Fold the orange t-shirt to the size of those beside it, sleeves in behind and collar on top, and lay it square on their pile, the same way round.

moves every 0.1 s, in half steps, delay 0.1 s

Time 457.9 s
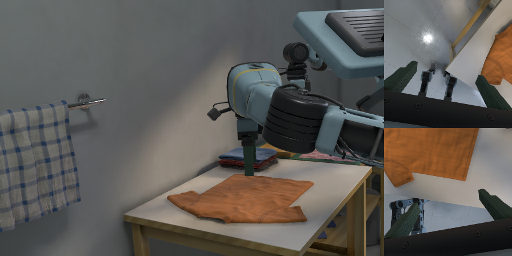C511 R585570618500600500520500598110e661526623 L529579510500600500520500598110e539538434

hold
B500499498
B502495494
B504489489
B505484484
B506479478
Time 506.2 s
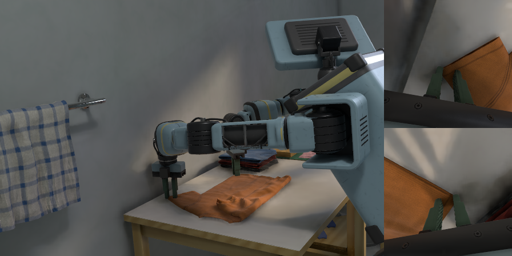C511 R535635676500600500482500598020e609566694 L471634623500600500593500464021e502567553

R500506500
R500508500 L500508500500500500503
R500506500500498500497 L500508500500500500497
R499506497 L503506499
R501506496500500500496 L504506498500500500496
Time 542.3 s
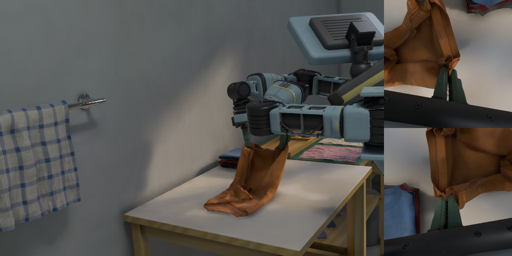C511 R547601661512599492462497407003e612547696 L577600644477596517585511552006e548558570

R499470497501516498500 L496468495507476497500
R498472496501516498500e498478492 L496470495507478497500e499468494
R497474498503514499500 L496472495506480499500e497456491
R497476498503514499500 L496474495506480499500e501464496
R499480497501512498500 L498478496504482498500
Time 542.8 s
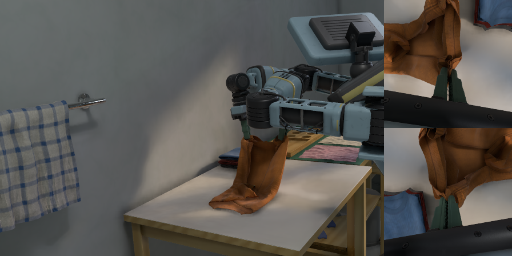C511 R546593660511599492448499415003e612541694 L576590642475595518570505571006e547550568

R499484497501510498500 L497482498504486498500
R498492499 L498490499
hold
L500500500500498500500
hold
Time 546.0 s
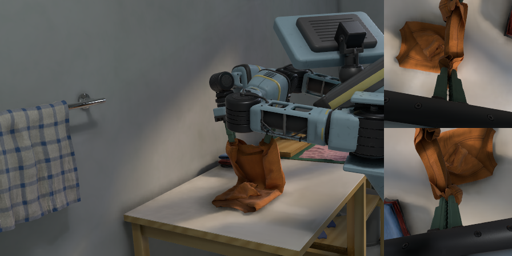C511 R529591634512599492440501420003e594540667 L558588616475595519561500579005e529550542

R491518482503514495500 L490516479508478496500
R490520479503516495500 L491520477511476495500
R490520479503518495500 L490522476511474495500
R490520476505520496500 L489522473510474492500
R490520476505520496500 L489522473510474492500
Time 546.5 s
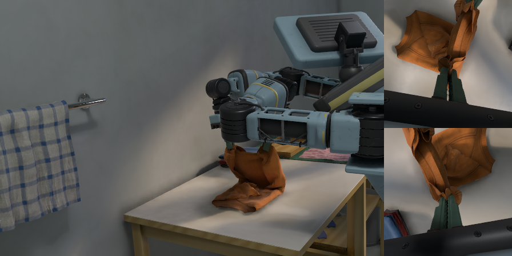C511 R527596628515599493428506430003e589542663 L555594610475594522542490590005e524555535

R490520476503518495500 L489522473510474492500
R490520479503518495500 L489522473509474494500
R492520480502518497500 L490520476509474494500
R494518481502516497500e485500483 L490518479508476496500
R494516484502514497500 L494516481508480496500
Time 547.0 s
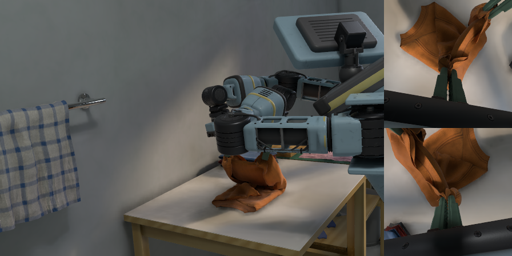C511 R524601623517598493419510442003e586544659 L553599603475594525520480596005e521561529

R493510485502510497500 L494514484507486497500
R496508492501506498500 L497508491504492498500
L498502496
hold
hold
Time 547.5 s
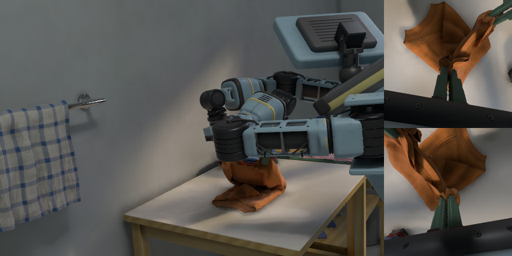C511 R523603621519598493416512448003e584545656 L552601601475593526511476596005e519564525

hold
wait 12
R495504494501506498500 L498506492503494499500e497498491
R488510489504510498500 L494512484507488497500
R482514483505514496500 L491516477509484494500
R480518484506518495500 L491520474510482492500
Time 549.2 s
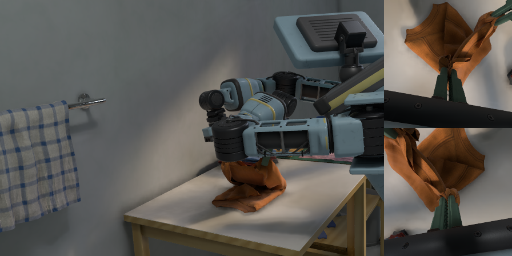C511 R522604620519598494414513451003e582545655 L551602599474593527507474596005e519564523

R479520481506520495500 L492520473512480493500
R479522481506522495500 L490524472513478492500
R479524481506522495500 L489526470513476492500
R480528479506524495500 L489528470513476492500
R483528479508524496500 L488528472514476490500
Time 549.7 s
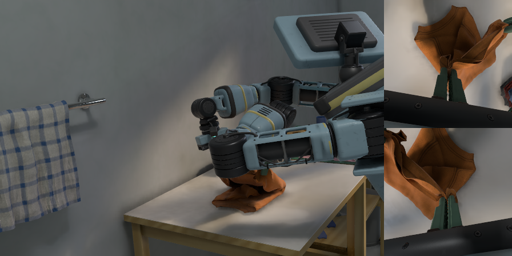C511 R516610614524597495407521471003e575550643 L548609591475591533484463591005e516574510

R485528480509524494500 L488530475512478489500
R485530480509522494500 L487530477512478489500
R485530480509520494500 L487532477514478490500e502528451
R488530482509520494500 L488530479514480490500
R490530483508520496500 L489530480511480491500
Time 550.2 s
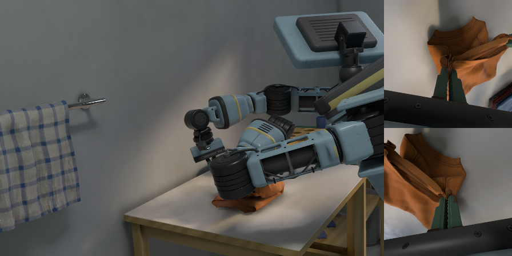C511 R512617609527596497404527491003e571556633 L545616585476589539464455582005e517581499

R490528486508518496500 L491528484511482491500
R492526487506516495500 L492526487510484492500
R493524488505514496500 L492522487509486494500
R494520491505512496500 L495518489506488495500
R498512496 L498512496
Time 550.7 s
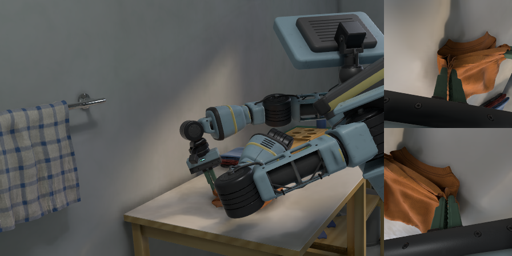C511 R510625605531595498405531508003e568562621 L542624581476587544449450570005e519588489

L498504499501498498500
R499500502
hold
hold
hold
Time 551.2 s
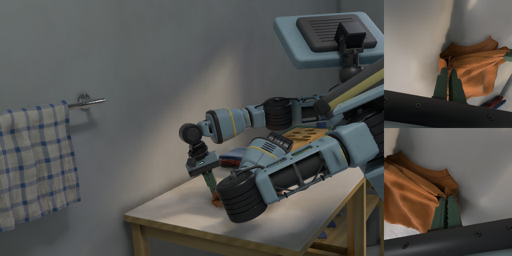C511 R510626605532595498406532511003e568564617 L542625580476586544446450568005e520589487

R498502499501502503500 L497504501500498500500
R498506496499502504500 L494506498500496500500
R497506493499502504500 L494508498
R497506493498502506500 L495510497500496500500
R495506494498504506500 L495510497498496499500
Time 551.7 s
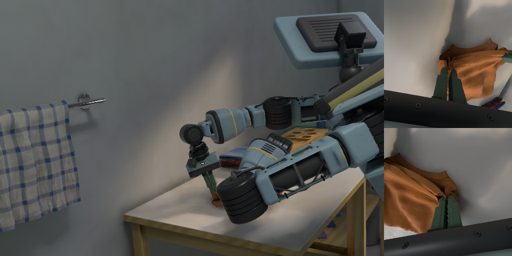C511 R509627604529596498405530512003e568564621 L541626580476586544445450567005e520590487

R496506495498504506500 L495508497498496499500
R496506495497504508500e501490523 L495506497500494500500
R496504495497502508490 L495504497500494500508
R498502496498502506500 L497502498
R497502498499502504510 L498502496498498499510
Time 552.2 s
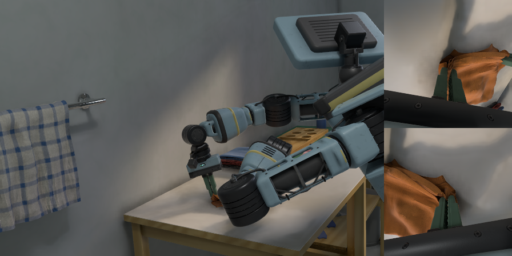C511 R508629602524597495404524514003e569562625 L540628579474587542441451565006e520591486

R496500499 L501500496500498500507e505508496
R494498501500500500512 L503498495500500500503
R494498501501498503500 L505498493
R493498500500498507504 L505496493497502501510
R491492503499498512500 L506492492
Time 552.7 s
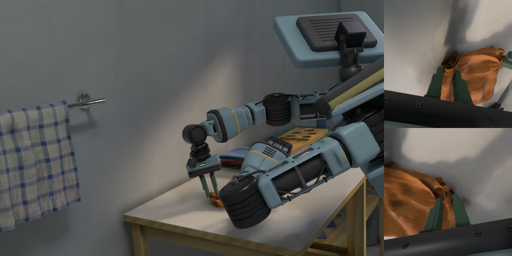C511 R507629602521598495403522514019e569562625 L540628578474587542441452564019e521592485

R491488503498498513503 L508488491496502502503
R491484503498498513500 L507486490494502501500
R491482503498496513500 L508482491494504501500
R493480503498494511500 L509482494492506502500
R497480505500490507504 L508482498489510502504
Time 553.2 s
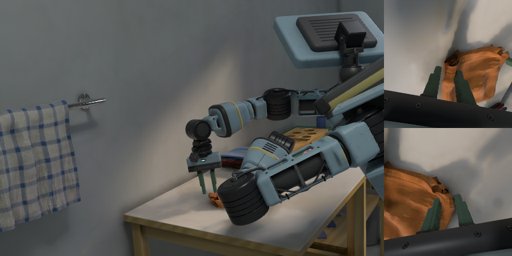C511 R504625603509599494401509511026e571557634 L542624575474589539443454568027e520589487

R500480507501488506500 L509480501488512504500
R503478509501490506500 L508478503489512502500
R505476511498490506500 L511478505489510502500
R505476511499490504500e511474520 L510478507489510502500
R505478511499490504500e508480517 L510480510490510500500
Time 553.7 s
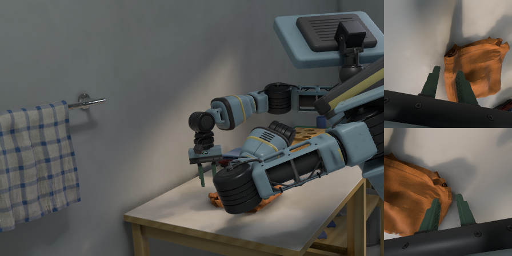C511 R505619605504600495400504502030e573553638 L544619576476591532451460577031e518585493

R505478511499492504500e508480517 L509480508492508502500
R506482509501494503500e509486516 L509480508492506502500
R506482509501494503500 L507482507494506501500
L504490505497504501500
R501496503
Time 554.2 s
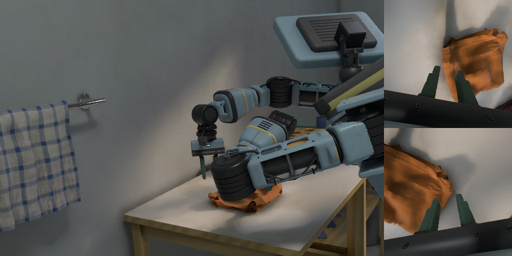C511 R506614608501600495400501494030e575548643 L547614578477594527458466584031e517581501

hold
hold
R505502506499494502503 L503502507497506501503
R512502511499490502500 L507504515494512501500e500488522
R516504519499486502500 L510504521492516502500
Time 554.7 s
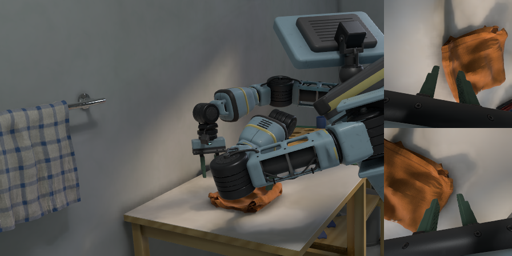C511 R507614609500600494400500491033e576548644 L547614579477594526461467586033e517580502

R518504520498484503500 L512502525489520502500
R520504521498484503500 L512502528489522502500
R523504523496482502500 L514504529489524502500
R524504526496480502500 L516506530488524504500
R524506526498478503500 L515506532488526504500
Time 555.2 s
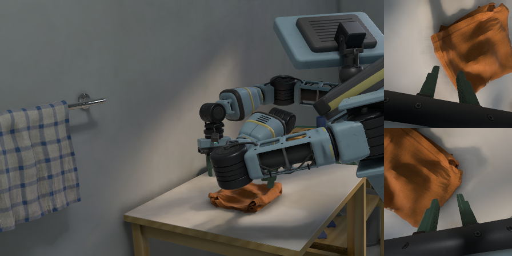C511 R513615615499600492403497474033e582549655 L551615587480596520481477595034e518577514

R525506527497478505500e526498537 L516504533486528503500
R527506528495478504500e528494536 L516504533486528503500
R528504529496476502500e529498535 L517506536486528503500
R528502529498476503500e529504535 L517506539486530503500
R528506529497476505500e533508537 L517506539486530503500
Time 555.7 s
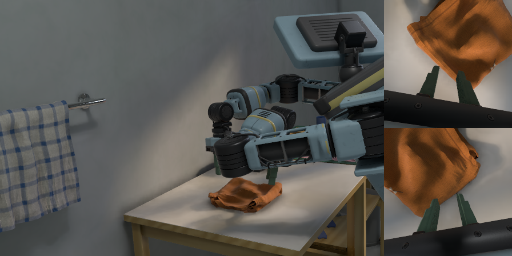C511 R520616622498599488411492454033e589549664 L556616596482598512508490599034e522574527

R527510531495476504500 L517506536485528504500
R527504531495476504500 L517504536485528504500
R527506528496476502503 L517506536488528504503
R525504527498478503500 L515504535488528504500
R525506527498478503500 L516504533486528503500
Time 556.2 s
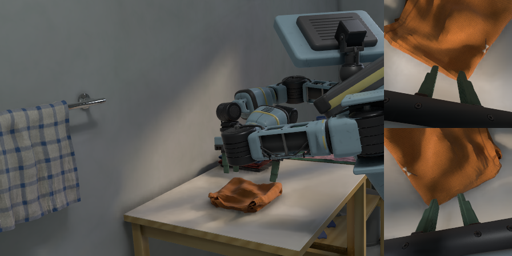C511 R527618630497599484423488438036e596551671 L560618605480598504532502595036e527571537

R524504526496480502500 L515504532489526502500
R523504523496480502500 L514504529489524502500
R521504522498482503500 L512504528489522502500
R520504521498484503500 L512504525491520503500
R516504519498486503500e520498514 L510504521493516503500
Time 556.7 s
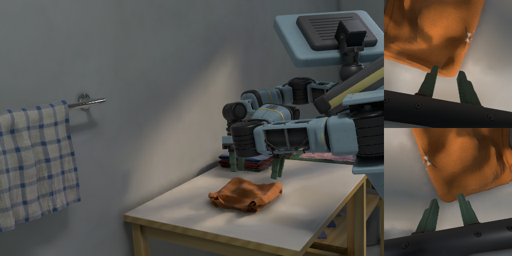C511 R533619637498598481437484424036e605554678 L564619614478598497553515583037e535568549

R514504515499488502500 L509502518494514501500e517492524
L505500511496508499500
hold
R500500500 L500502500500500500500
hold
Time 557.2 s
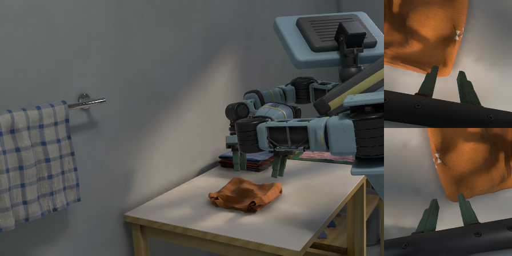C511 R535619639498598480441483421036e607553680 L565619616478597495559517579037e537567552

L500500500
hold
R498504499 L498504499
R498512499 L499510497
R499518497 L499518497
R499524497 L498524499
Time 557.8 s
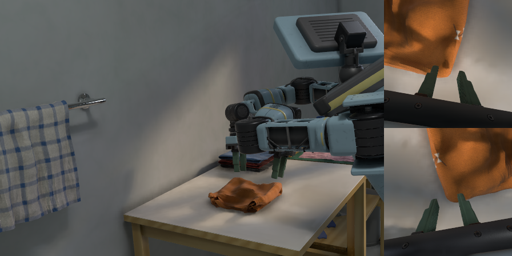C511 R535620639498598480441483421036e606554680 L565620616477597495559517579037e537568552

R499526497 L498526499
R499530497 L498526496
R499528497 L498526496
R499528497 L499526497
R499526497 L498524499
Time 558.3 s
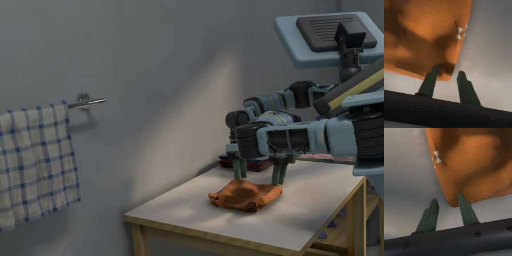C511 R535628638498598480441483421036e605557679 L565627615477597495559517579037e537572551

R498522499 L498522499
R498514499 L499514497
L501506498
R500502500
hold
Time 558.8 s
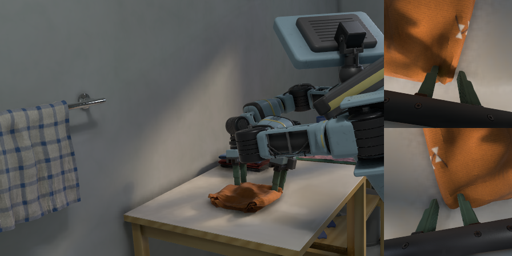C511 R535632637498598480441483421036e605560679 L565632615477597495559517579037e537574551

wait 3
R500502500 L499502502
R500504500
L500502500
L500502500
R501502498 L498504499
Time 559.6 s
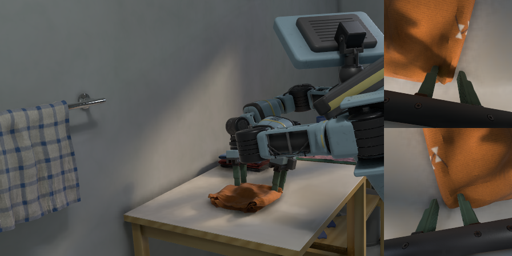C511 R535633637498598480441483421036e605560679 L565632615477597495559517579037e537575551

R501504498
hold
R498502499500500500495 L500502500500500500495
R498502499 L498502499
R497502498500500500494 L497502498500500500494
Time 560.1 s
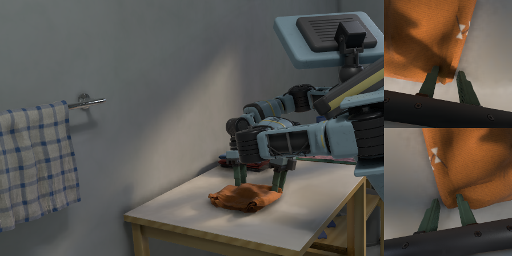C511 R535633637498598480441483421031e605561679 L564632615477597495559518579032e537575551

R498502496 L498502496500500500495
R498502496500500500495 L499502497500500500494
R498504496 L498502499
R498504499500500500495 L497502498500500500494
R499502497
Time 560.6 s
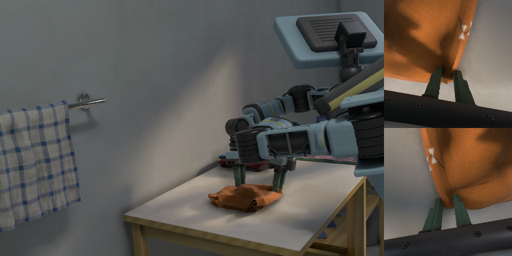C511 R534634636498598480441482421017e604561678 L564632614477597495559518579019e537575550

R498502496500500500494 L498504496500500500494
L496504495
R497504498500500500497 L495502497500500500495
R497504498 L497502498
R498502496498500499497 L497504498500500500497
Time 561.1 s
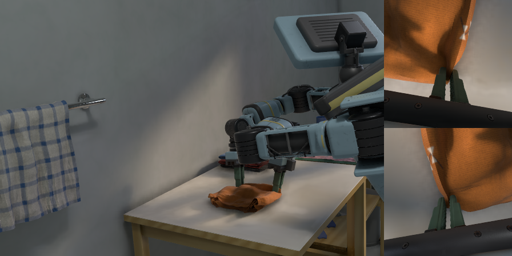C511 R534634635498598480441482421009e603561678 L563632614477597495559518579010e536575549

hold
R498504499500500500497
hold
R500504500 L499502497500500500497
hold
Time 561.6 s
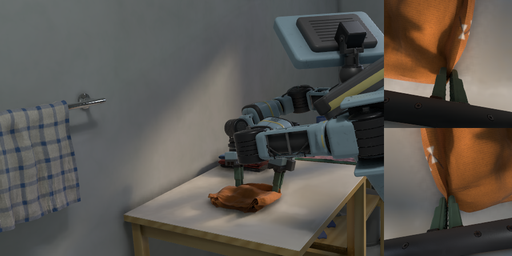C511 R533634635498598480441482421004e603561678 L563632613477597496559518579008e536575549

R500504500 L498504499
R500504500500500500504
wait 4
R499494497501500498500 L498492499
R498482496 L498480499
R496470495 L498472496501500498500
R496464495 L498466496
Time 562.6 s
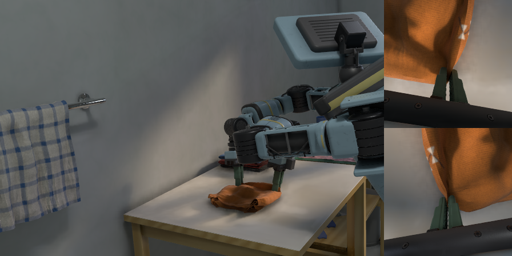C511 R533632635498598480441483421004e602561677 L563630613477597496559517579008e535574549

R497460493501500498500 L498462496
R497458493 L498460496
R496456495501498498500 L496458495501500498500e491462496
R496454495e496472495 L496454495e489444495
R499452494501500498500 L496452495e492454494
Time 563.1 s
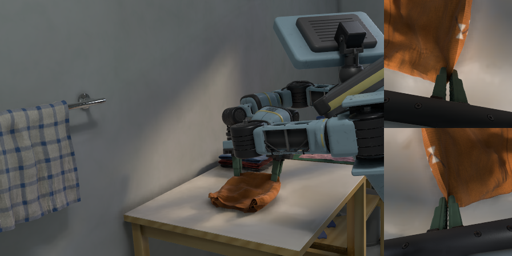C511 R532621633499598481441484421004e602556677 L562620612478598497559516579008e533568548

R498448496 L498450496e495466494
R498450496501500498500 L498450496499500497500e496458495
R498450496501500498500 L496450495e496446492
R499448497 L496450492501500498500e493456488
R501448498501502498500 L497448493e495468489
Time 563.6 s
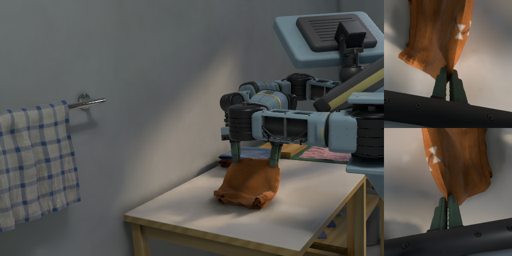C511 R532607632500598482441486420004e601547675 L561605610479598497559515579008e531553545

R501448498502504497500 L498448496501504498500e498460492
R501450498504506498500e496490495 L498450496501506498500e499448487
R503452499e503474495 L497452493e499454487
R503452499500504500500 L497452493501504498500
R504454498501506498500 L500456493501506498500
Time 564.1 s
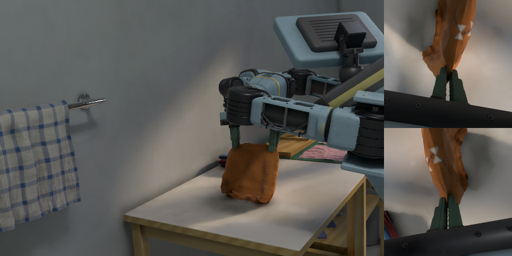C511 R532593632501599484438488422004e602540674 L561592609481598499562513577008e531543542

R502456497501506498500 L499456494e502462487
R503460499501504498500 L499458494500504500500e504452483
R503462499500504500500 L499460494501504498500e503462485
R504466498501504498500 L499466494501504498500
R501468498501504498500 L498468496502504501500
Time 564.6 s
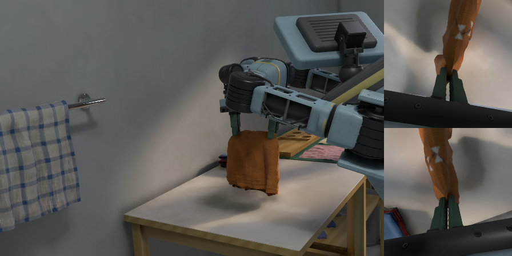C511 R533582631501599485434489425004e602535672 L560581607482598501566511575008e531534539

R501472498 L501472496500504500500
R503476499500502500500 L501476496
R503486499 L498486499
hold
L500500500
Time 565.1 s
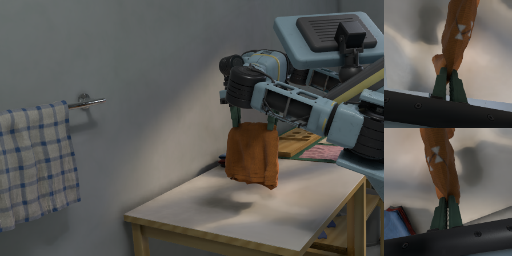C511 R533576631501599485433490426004e602533672 L560575606482598502567511573008e532532538

hold
hold
hold
hold
hold
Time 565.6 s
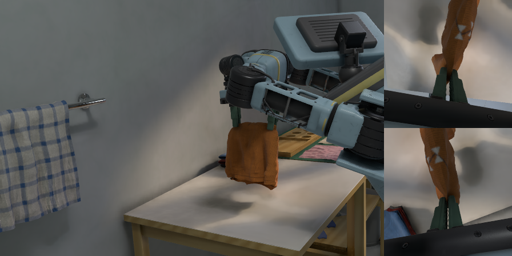C511 R533576631501599485433490426004e602533672 L560575606482598502567511573008e532532538

hold
hold
hold
hold
hold
